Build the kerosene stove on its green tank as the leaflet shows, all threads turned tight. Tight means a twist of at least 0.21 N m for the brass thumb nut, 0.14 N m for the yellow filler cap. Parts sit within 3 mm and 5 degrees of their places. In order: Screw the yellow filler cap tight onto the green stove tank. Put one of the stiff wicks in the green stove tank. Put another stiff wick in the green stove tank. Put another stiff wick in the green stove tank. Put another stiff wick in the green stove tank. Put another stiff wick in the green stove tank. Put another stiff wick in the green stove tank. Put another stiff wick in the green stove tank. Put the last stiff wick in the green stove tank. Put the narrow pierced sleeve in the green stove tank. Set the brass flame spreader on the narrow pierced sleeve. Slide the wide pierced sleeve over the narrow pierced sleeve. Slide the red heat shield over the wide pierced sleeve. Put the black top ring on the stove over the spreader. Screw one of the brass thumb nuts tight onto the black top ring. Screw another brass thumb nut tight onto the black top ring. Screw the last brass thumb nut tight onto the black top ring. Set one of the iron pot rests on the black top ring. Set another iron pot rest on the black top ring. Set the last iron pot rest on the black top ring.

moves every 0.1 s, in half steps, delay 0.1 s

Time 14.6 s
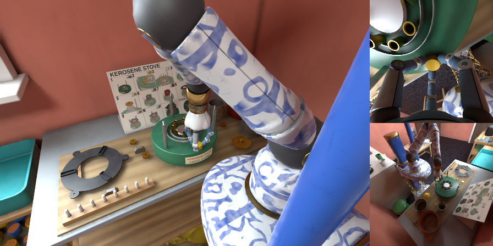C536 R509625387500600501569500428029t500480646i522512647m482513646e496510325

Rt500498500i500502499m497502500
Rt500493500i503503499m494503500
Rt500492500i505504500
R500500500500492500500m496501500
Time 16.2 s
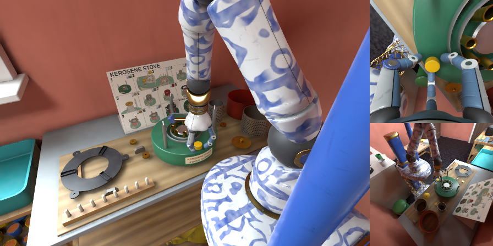C536 R510625386500600500544500590044t500470647i526515646m474515646e512498337

R501500501501390501500
R501500501501392501500e522490517
R500500500500392500500
R500500500500390500500
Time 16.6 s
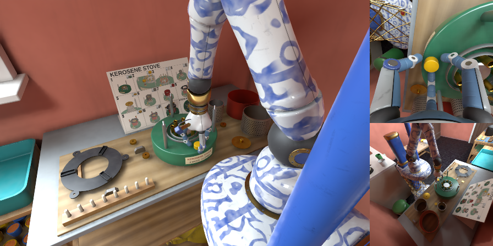C536 R510626386500600500468500595044t500470647i526515646m474515646e519495341

R500498500501390501500
R501498501501390501500
R500500500500392500500
R500500500500392500500t500503500i498499500m502499500
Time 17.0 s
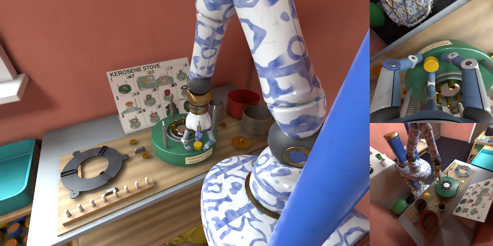C536 R510626386500600500410500544044t500470647i526515646m474515646e524493345

R501500501500392500500t500508500i493496500m507496500
R501498501500398500500t500511500i490494500m510494500
R500498500500434500500t500501500i498499500m502499500
R500500500500474500500t500505498i494496497m506496497
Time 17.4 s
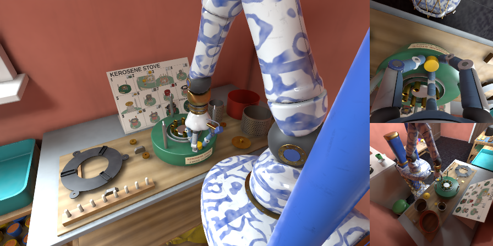C536 R510626386500600500404500472029t500478647i520512647m481511647e529492349

Rt500509496i491494495m510494495
R500500500i489494495m511494495
R500498500500508500500
R499498499500548500500
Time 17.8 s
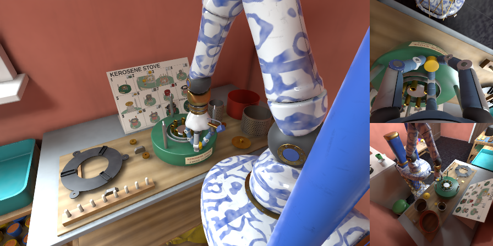C536 R510626386500600500405500468026t500479646i518511645m482511646e529492349

R499498499500590500500e481502482
R500498497500612500500t500509496i490495495m510493495
R499498499500618500500i489494495m511493495
R500498500500618500500t500510496
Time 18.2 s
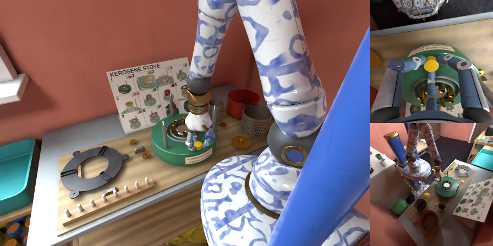C536 R510626386500600500404500529026t500479646i518510645m482511646e526493347

R499498499500618500500e471508479
R500498497499618499500
R499498499499618499500
R499498499500616500500
